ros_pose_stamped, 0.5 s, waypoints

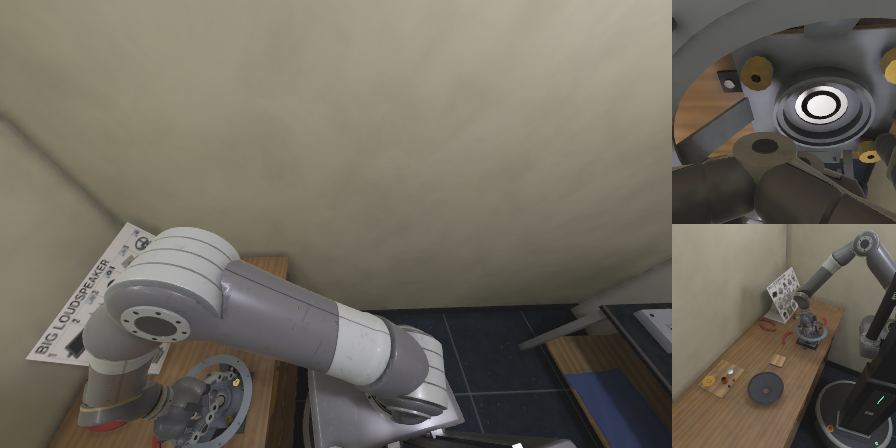R 98 448 70, -16 -34 -93, 95 -31 -5, 31, tips 0 30 122, 30 -53 61, 0 84 179, -30 -55 58. Base. Camera 18 144 864, 64 -13 -76, -20 -98 0
pose: {position: {x: 0.0975, y: 0.4478, z: 0.0704}, orientation: {x: 0.791, y: 0.581, z: -0.168, w: 0.093}}
gripper: {position: 0.0307}
thumb: {thumb_x: 0.0000, thumb_y: 0.0299, thumb_z: 0.1223}
index: {index_x: 0.0303, index_y: -0.0534, index_z: 0.0606}
middle: {middle_x: 0.0000, middle_y: 0.0838, middle_z: 0.1789}
ring: {ring_x: -0.0303, ring_y: -0.0549, ring_z: 0.0579}
base: {forward: 0.0000, left: 0.0000, turn_left: 0.000}

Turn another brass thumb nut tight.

pose: {position: {x: 0.1017, y: 0.4468, z: 0.0876}, orientation: {x: 0.796, y: 0.571, z: -0.177, w: 0.094}}
gripper: {position: 0.0173}
thumb: {thumb_x: 0.0000, thumb_y: 0.0287, thumb_z: 0.1213}
index: {index_x: 0.0303, index_y: -0.0527, index_z: 0.0593}
middle: {middle_x: 0.0000, middle_y: 0.0712, middle_z: 0.1819}
ring: {ring_x: -0.0303, ring_y: -0.0542, ring_z: 0.0566}
base: {forward: -0.0003, left: 0.0000, turn_left: 0.001}
